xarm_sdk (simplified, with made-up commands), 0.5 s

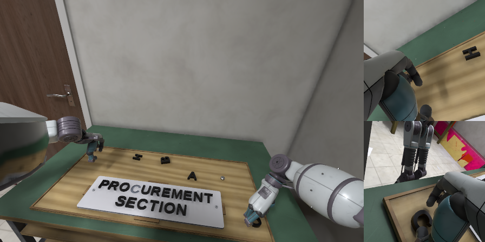R 443 -547 29, 1 1 -100, -49 87 0, 30, tips 24 23 134, 24 93 136, 9 54 93. L 719 198 115, -1 0 -100, -100 -1 1, 28, tips 24 -24 133, 25 -91 135, 9 -54 92. Base. Camera 28 -204 689, 89 -4 -46, -2 -100 5
right.set_servo_cartesian([442.7, -546.8, 28.8, 179.8, 0.5, -150.7])
right.set_gripper_position(217)
right.move_thumb(24.1, 23.0, 134.4)
right.move_index(24.4, 93.1, 136.1)
right.move_middle(8.7, 54.4, 92.6)
left.set_servo_cartesian([719.2, 198.1, 115.3, 179.5, 0.0, -89.3])
left.set_gripper_position(201)
left.move_thumb(24.2, -24.3, 133.4)
left.move_index(24.7, -91.3, 134.8)
left.move_middle(8.7, -54.3, 92.5)
base.move(0.0, 0.0, 0.0)

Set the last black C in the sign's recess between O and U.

right.set_servo_cartesian([443.5, -548.5, 26.8, 179.7, 0.5, -150.7])
right.set_gripper_position(215)
right.move_thumb(24.0, 22.9, 134.5)
right.move_index(24.1, 92.7, 136.3)
right.move_middle(8.7, 54.2, 92.6)
left.set_servo_cartesian([723.1, 204.0, 115.6, 179.6, 0.2, -89.3])
left.set_gripper_position(202)
left.move_thumb(24.3, -24.7, 133.5)
left.move_index(24.7, -91.4, 134.7)
left.move_middle(8.8, -54.4, 92.1)
base.move(0.0, -0.1, 0.0)
